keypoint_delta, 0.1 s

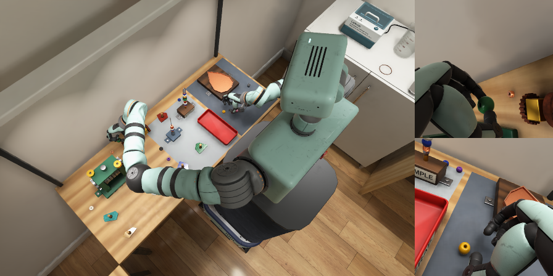R 129 1118 652, -31 93 -20, -54 0 84, 17, tips 14 19 90, 14 60 91, 6 37 62. L -338 1070 451, -2 91 -41, 100 1 -3, 8, tips 14 -24 90, 15 -52 92, 6 -37 59. Base. Camera 1970, 3 91 41, 100 -3 0

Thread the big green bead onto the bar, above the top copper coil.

R500500500t499500500i500500500m500500499 L540475524485500499495500504t500500499i500501499m500500500 B500500500
